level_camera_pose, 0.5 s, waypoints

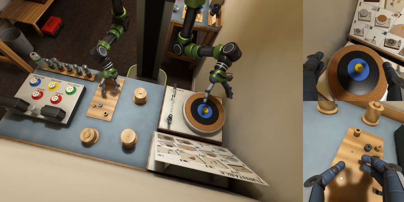R -197 828 422, -9 69 -72, -96 -26 -13, 35, tips 0 -27 146, 12 26 146, -12 25 147. L 412 652 318, 17 64 -75, -97 0 -23, 126, tips 0 74 146, 12 -72 147, -12 -73 147. Base. Camera 889, 8 91 40, 100 -9 0
R451707355491569428404474487035t500500500i500500500m500500500 L603663329517564425403500477126t500500500i500500500m500500500 B500500500

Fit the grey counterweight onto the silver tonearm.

R443703342474568431404474511035
